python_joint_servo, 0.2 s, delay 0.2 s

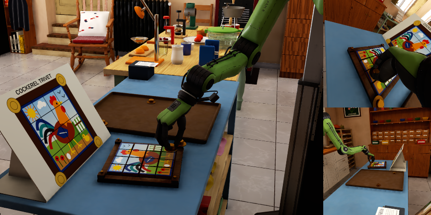R joints 10 18 79 -56 30, 537 -340 71, 0 -1 -100, 88 -47 1, 15, tips 15 31 124, 24 60 125, 6 62 124, -10 43 55. Torso joints 865. Base. Camera 1413 216 605, -77 -52 -37, -56 83 1
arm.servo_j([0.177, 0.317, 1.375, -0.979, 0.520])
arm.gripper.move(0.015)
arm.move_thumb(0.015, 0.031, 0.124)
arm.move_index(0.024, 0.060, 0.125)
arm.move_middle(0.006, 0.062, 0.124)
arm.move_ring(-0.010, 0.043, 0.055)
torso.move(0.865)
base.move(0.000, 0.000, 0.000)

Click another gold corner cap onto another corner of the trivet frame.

arm.servo_j([0.168, 0.321, 1.393, -0.987, 0.525])
arm.gripper.move(0.000)
arm.move_thumb(0.016, 0.038, 0.123)
arm.move_index(0.024, 0.056, 0.124)
arm.move_middle(0.006, 0.060, 0.123)
base.move(0.059, 0.004, 0.134)
